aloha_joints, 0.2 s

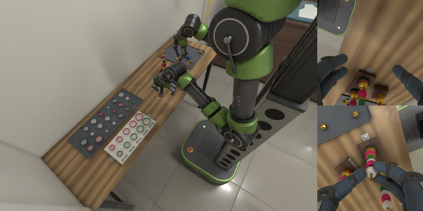R joints -25 -5 129 -26 -92 -144, 428 -108 983, 0 1 -100, -95 32 0, 11, tips 0 -15 145, 12 13 146, -12 14 146. L joints -12 -25 135 -11 -69 -140, 376 145 936, 10 -25 -96, 93 37 0, 71, tips 0 45 145, 12 -43 146, -12 -43 147. Torso joints 683. Base. Camera 29 603 1629, 38 -42 -82, -82 -57 -8
[-0.218, -0.434, 2.355, -0.200, -1.202, -2.446, 0.56, 0.000, 0.045, 0.145, 0.012, -0.043, 0.146, -0.012, -0.043, 0.147, -0.444, -0.091, 2.248, -0.456, -1.605, -2.521, 0.09, 0.000, -0.015, 0.145, 0.012, 0.013, 0.146, -0.012, 0.014, 0.146, 0.683, 0.000, 0.000, 0.000]

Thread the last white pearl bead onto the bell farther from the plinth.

[-0.218, -0.434, 2.355, -0.200, -1.201, -2.446, 0.57, 0.000, 0.045, 0.145, 0.012, -0.043, 0.146, -0.012, -0.043, 0.147, -0.442, -0.100, 2.238, -0.455, -1.585, -2.513, 0.11, 0.000, -0.017, 0.145, 0.012, 0.015, 0.146, -0.012, 0.016, 0.146, 0.683, 0.000, 0.000, 0.000]
